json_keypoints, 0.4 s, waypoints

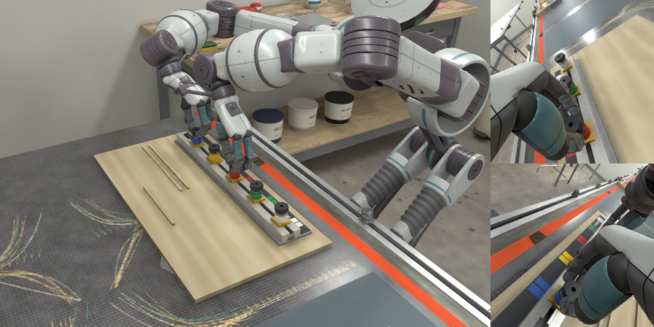R 691 -207 95, -1 3 -100, -25 97 3, 24, tips 22 35 153, 34 78 155, 9 81 154. L 692 13 93, -1 3 -100, 7 -100 -3, 25, tips 21 -36 153, 33 -81 155, 9 -81 155. Base. Camera 1296 1041 806, -45 -73 -52, -85 52 1
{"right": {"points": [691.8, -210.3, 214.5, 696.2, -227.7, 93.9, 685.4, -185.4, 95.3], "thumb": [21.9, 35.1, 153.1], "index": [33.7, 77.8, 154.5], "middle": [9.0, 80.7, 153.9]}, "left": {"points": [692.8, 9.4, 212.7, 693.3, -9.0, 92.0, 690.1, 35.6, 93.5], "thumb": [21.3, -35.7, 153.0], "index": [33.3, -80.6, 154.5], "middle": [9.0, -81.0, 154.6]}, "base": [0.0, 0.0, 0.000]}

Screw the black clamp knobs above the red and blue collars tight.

{"right": {"points": [690.7, -210.1, 215.4, 693.6, -220.3, 95.0, 686.7, -192.3, 95.9], "thumb": [22.9, 52.3, 148.0], "index": [32.9, 68.8, 151.6], "middle": [9.0, 73.7, 151.9]}, "left": {"points": [693.1, 9.7, 212.9, 693.2, -1.6, 92.5, 691.3, 28.9, 93.5], "thumb": [22.3, -47.5, 150.1], "index": [32.7, -76.5, 153.6], "middle": [8.8, -74.0, 151.8]}, "base": [0.0, 0.1, 0.000]}
